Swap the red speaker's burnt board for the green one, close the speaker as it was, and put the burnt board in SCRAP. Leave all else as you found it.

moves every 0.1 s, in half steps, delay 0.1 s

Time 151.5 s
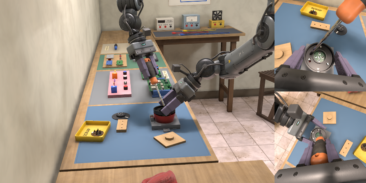C519 R510587550533585459422500437033e511476629 L518617542425566494496504600082e595539483

R501504497500498500500
R502508493 L500498500
R503512492
R503512497
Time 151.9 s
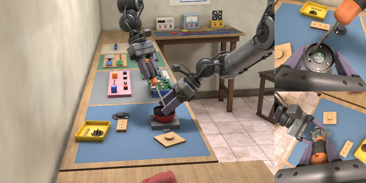C519 R510589549534585459423500436033e511478628 L518617542425566494496504600082e595539483

R503508501
R501502504
R503500503
R504500505
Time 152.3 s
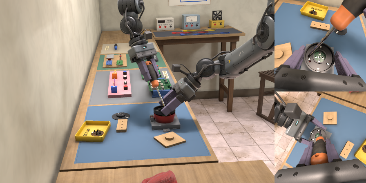C519 R511590549534585459423500437033e511478628 L518617542425566495496504600082e595539483

R506500504
R506500504
hold
hold
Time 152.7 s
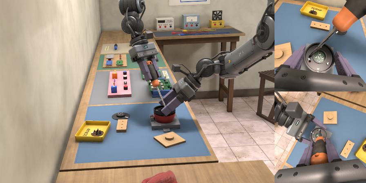C519 R511590550533585459422499437033e511478629 L518617542425566494496504600082e595539483

hold
R497498497
R493496494
R489488498
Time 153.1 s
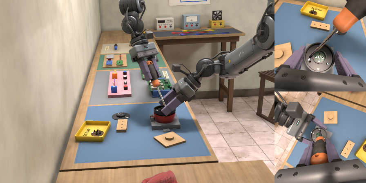C519 R511590550534585459423500437033e511478628 L518617542425566494496504600082e595539483

R486478508
R473470524
R459466533500502500500
R442462544498506501500
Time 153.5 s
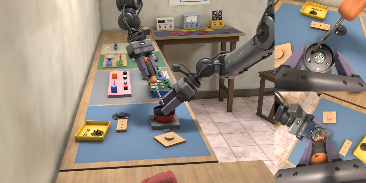C519 R507585552534585459423500437033e510473631 L518617542425566494496504600082e595539483

R436464551498512501500
R461478548496532500500
R495496536492552501500
R522510528493560503500e552526604
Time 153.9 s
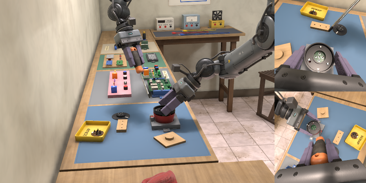C519 R496579562525584452413498451033e515472646 L518617542425566494496504600082e595539483

R532514522493562503500e555530592
R534516517490562502500e559534580
R535518518490562502500e562536570
R536516520490562502500 L500500500501500502500
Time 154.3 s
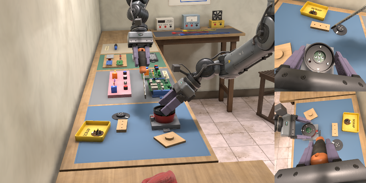C519 R504583568494580441400495502033e527479664 L518617542425566495496504600082e595539483

R535516523491562504500
R535516525491562504500 L500500500503500501500
R535518523491562504500
R535518523491562504500 L500500500503500501500
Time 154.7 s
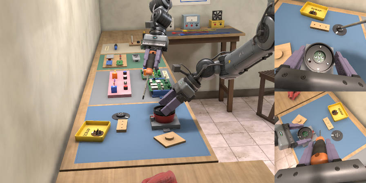C519 R512586573465576445413495548033e540489674 L518617542425566495496503600082e595539482

R536516527492562501500e545552504
R537516529492562501500e541558490 L502500499503500501500
R534516527491560504500e541568480
R533516524493552503500e537566473
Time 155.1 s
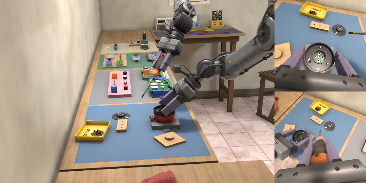C519 R519590579442572462444499583033e550501673 L518617542424565497496501600082e595539482

R527514520495540504500e529556469 L500502500502502499500
R513506510499522503500
hold
L498500501
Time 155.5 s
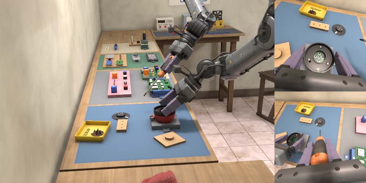C519 R523592582435571473461500592033e554508669 L518617542424565498497500600082e595539481

R497500499498500501500
R499500498
hold
hold
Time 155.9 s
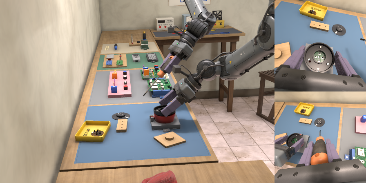C519 R523592582435571472461501592033e554508669 L518617542424566498497500600082e595539481

L500500500501500502500
L500500500503500503500
L500502500503500503500
L500502500503500503500
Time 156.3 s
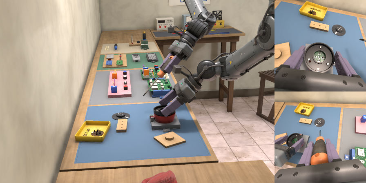C519 R523592582435571472461501592033e554508669 L518617542424564499497499600082e596539481

hold
L500502500503500501500
L501502502503500501500
hold
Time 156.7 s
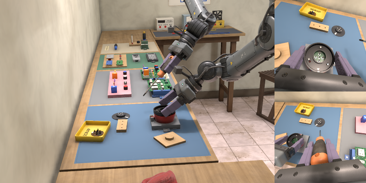C519 R523592582435571472461501592033e554508669 L518617542422563499497497600082e596539481

hold
L501504502502500499508
hold
hold
hold
